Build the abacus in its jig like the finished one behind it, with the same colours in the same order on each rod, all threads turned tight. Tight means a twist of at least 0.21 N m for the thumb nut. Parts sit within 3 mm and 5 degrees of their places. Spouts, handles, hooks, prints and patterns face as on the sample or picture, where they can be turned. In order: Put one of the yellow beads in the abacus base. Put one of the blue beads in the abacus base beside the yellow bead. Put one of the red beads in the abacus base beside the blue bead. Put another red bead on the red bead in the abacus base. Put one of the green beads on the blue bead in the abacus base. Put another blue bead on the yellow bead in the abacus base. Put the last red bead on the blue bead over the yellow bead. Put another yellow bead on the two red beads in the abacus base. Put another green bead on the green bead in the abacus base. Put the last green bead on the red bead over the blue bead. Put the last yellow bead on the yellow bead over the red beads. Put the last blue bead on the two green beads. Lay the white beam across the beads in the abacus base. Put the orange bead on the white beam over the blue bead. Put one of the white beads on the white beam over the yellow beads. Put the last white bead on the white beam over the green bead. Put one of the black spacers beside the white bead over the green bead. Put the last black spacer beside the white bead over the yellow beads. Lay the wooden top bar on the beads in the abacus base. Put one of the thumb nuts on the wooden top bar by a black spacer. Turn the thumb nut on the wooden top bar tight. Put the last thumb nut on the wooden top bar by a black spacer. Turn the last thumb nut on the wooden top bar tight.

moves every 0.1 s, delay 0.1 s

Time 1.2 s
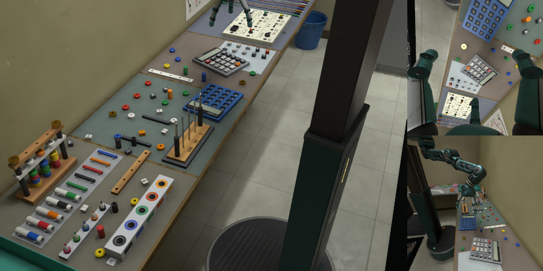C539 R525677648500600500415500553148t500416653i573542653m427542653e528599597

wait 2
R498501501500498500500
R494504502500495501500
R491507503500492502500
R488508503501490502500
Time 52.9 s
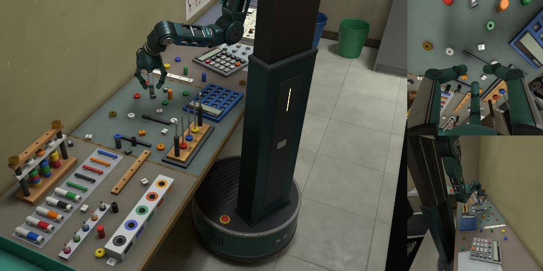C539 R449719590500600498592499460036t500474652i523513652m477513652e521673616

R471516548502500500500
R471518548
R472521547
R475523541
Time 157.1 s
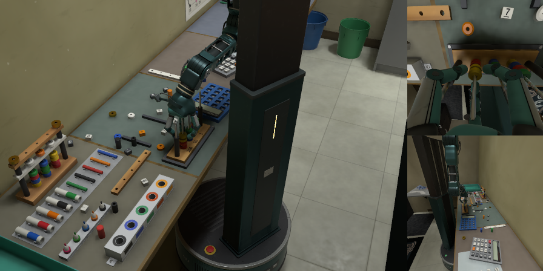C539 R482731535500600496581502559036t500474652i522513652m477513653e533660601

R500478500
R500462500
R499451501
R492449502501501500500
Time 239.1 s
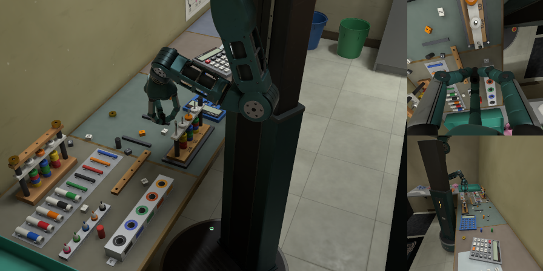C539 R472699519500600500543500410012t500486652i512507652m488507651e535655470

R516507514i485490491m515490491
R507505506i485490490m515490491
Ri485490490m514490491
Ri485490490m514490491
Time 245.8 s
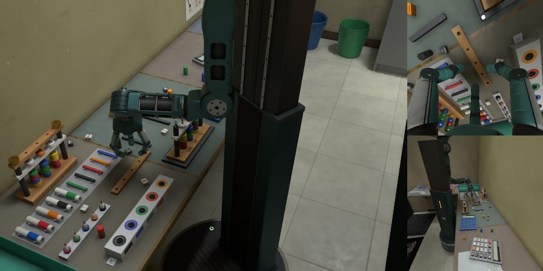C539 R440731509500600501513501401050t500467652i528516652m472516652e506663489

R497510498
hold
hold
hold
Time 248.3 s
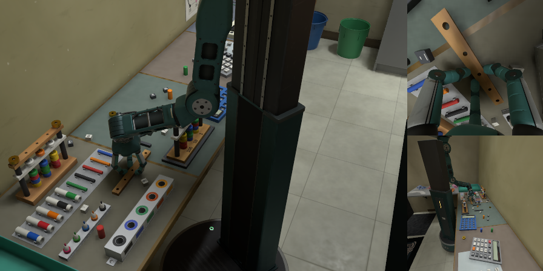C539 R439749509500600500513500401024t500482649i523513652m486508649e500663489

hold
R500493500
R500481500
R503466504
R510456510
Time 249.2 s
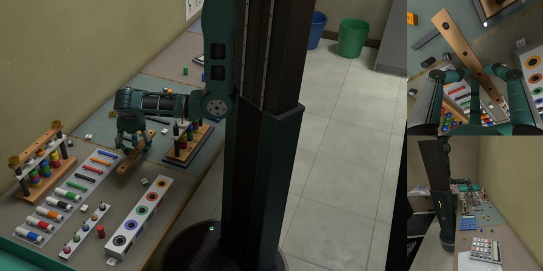C539 R448727518500600500512500401024t500482649i523513652m486508649e515662487

R536471535499501498500
R537471536499500497500
R537471537500500497500
R537471536
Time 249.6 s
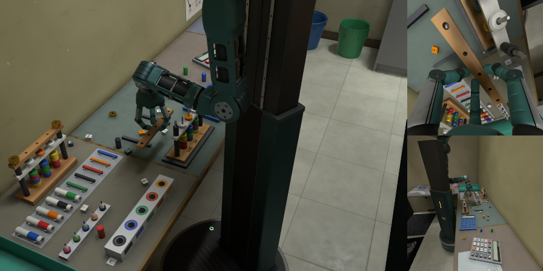C539 R463714532503600498512498401024t500482649i523513652m486508649e518661480

R537473536500500498500
R538474537500500498500
R534482534500501498500
R528495527
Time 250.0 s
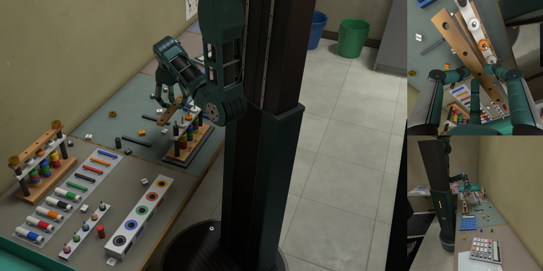C539 R478703548504600498511497401024t500482649i523513652m486508649e512662479

R518504518
R508504508
R502501501
hold
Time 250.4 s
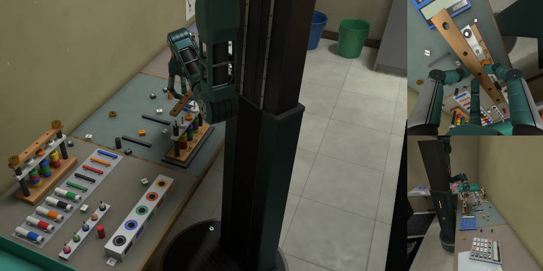C539 R484704554505600497511497401024t500482649i523513652m486508649e510662480

hold
hold
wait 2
R500500500
hold
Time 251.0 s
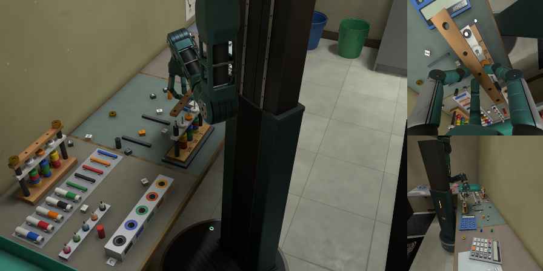C539 R484704554505600498511497401024t500482649i523513652m486508649e510662480

hold
R501501496
R502502491500501500500
R502502488
R502502489500501499500
R502502490
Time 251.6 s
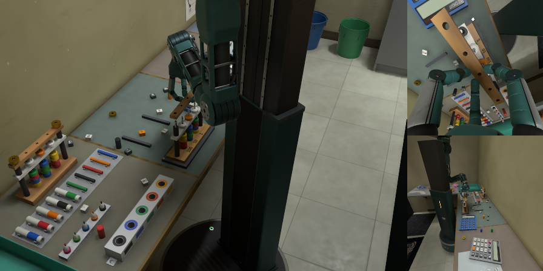C539 R485705550506600498510497401024t500482649i523513652m486508649e512662476

R501502491499501500500
R501502495
R501502498
R500503500
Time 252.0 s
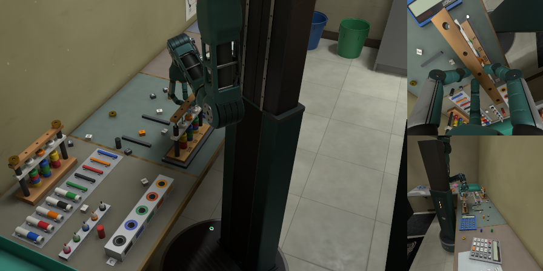C539 R485706547506600497509496400024t500482649i523513652m486508649e514661474

R500504500
R500505500
R500504500
R500503500
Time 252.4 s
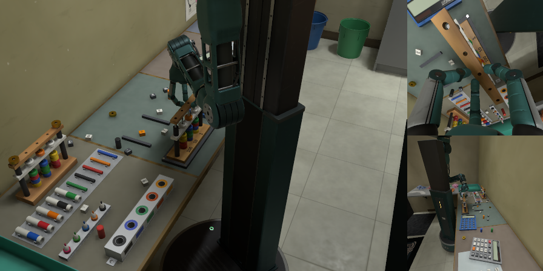C539 R485707547506600497508496400024t500482649i523513652m486508649e514661474

R500501500
hold
hold
R500502500501501500500
R500505500
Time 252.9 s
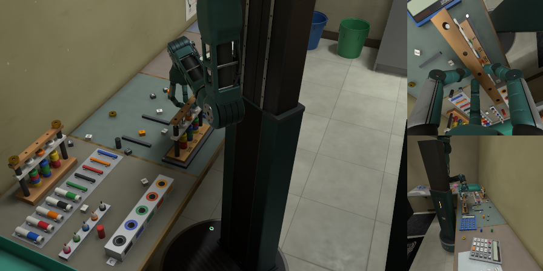C539 R485708547506600497508496400024t500482649i523513652m486508649e514661474

R500506500
R500505500
hold
hold
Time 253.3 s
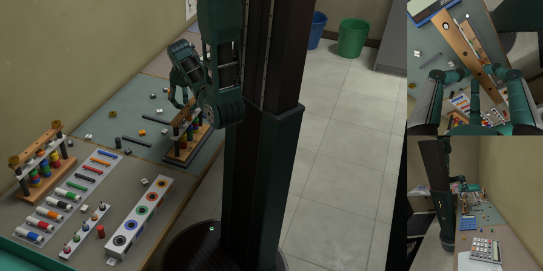C539 R485710547506600498508497400024t500482649i523513652m486508649e514661474

hold
R500504500
R500507500
R500506500
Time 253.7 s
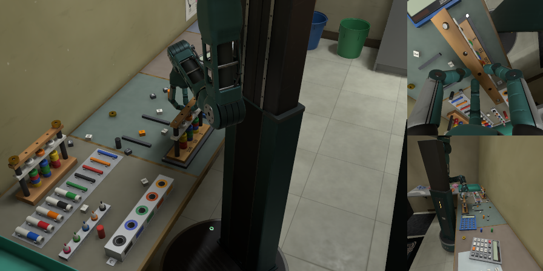C539 R485712547506600497508497400024t500482649i523513652m486508649e514661473

hold
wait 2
Rt500503498i483490492m506496496
Rt500496501i492495496m499501500
Rt500488503i501501499m489506503
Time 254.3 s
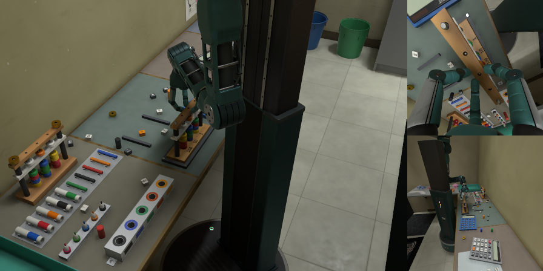C539 R485712547506600498508497400025t500482649i523514653m486508649e514661473

Rt500486504i505503500m486508504
Rt500487502m486508503
R500500500t500494501m492504502
Rt500498500m497501500
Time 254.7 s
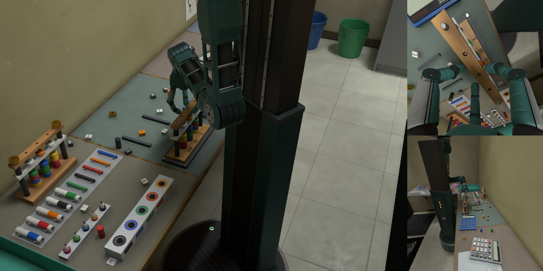C539 R485712547506600498508497400049t500467652i528516652m472516652e514661473

Rt500501500
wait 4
R500493500
R500480500
R493470504
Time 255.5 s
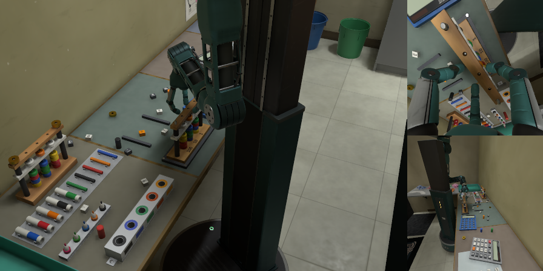C539 R485710547506600497508497400049t500468652i528516652m472516652e514661474

R480466511
R466472519499499501500
R455484525
R450494528500499501500
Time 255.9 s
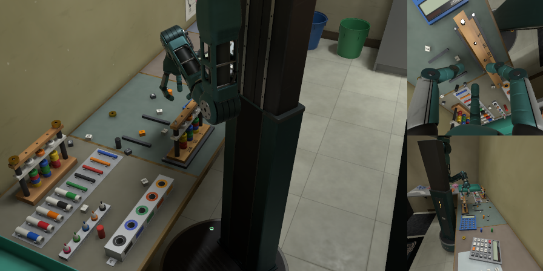C539 R476698552505600497508497400049t500468652i528516652m472516652e507663487

R448499528
R448500527501500501500
R449501527501500502500
R449501528501499503500
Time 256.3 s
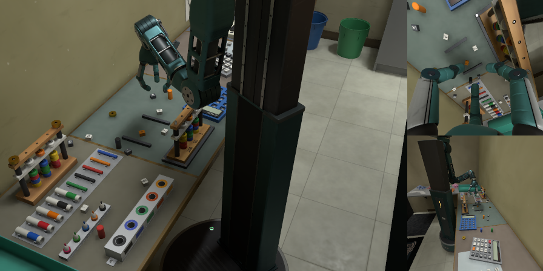C539 R454698564504600498509498400049t500468652i528516652m472516652e493661503

R449501528
R449501528502500502500
R449502529502500502500
R449504528501499502500
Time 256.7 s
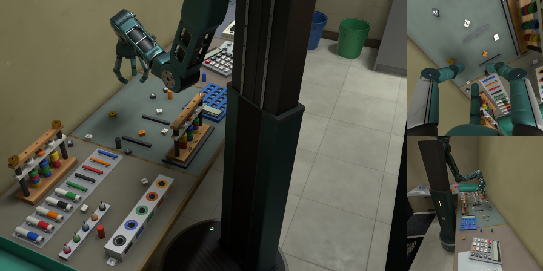C539 R433698575502600499510499400049t500468652i528516652m472516652e478654515

R450507527
R456511523
R467517518501500501500
R481516511
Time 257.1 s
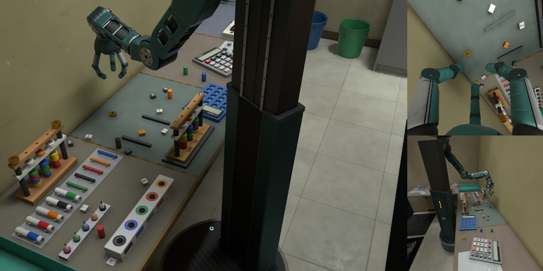C539 R414702585501600499510499401049t500468652i528516652m472516652e463642526

R493509504
R499502501
hold
hold
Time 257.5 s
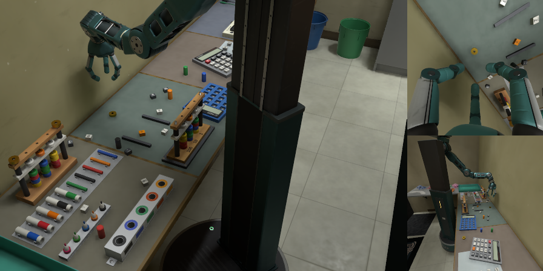C539 R410705587501600500510500401049t500468652i528516652m472516652e461640527

R501502500
R500507500e501508499
R500515500e501516499
R500522500e501523500
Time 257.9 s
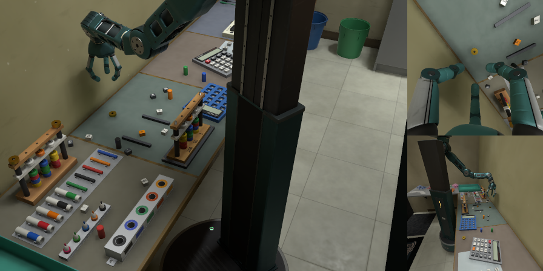C539 R410707587500600500510500401049t500468652i528516652m472516652e462643527

R500526500e500524500
R500529500e500524500
R500527500e500524500
R500525500e501524500
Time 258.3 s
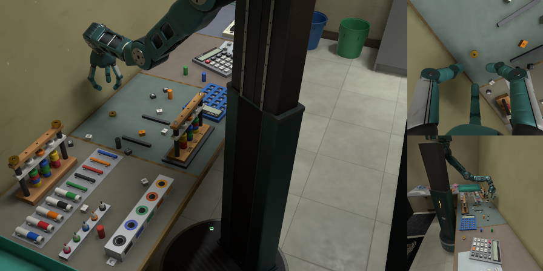C539 R410718587501600500510500401049t500468652i528516652m472516652e461652527

R500523500e501524499
R500523500e501524499
R500523500e501524500
R500523500e501524500
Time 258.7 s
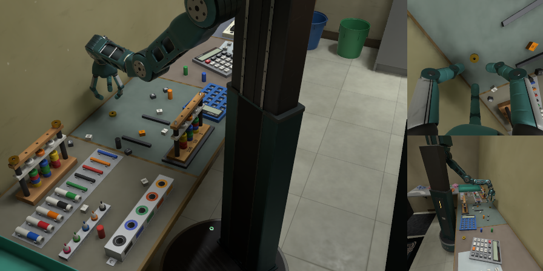C539 R410728587500600500510500401049t500468652i528516652m472516652e461662527

R500519500e501524499
R500513500e501520499
hold
hold
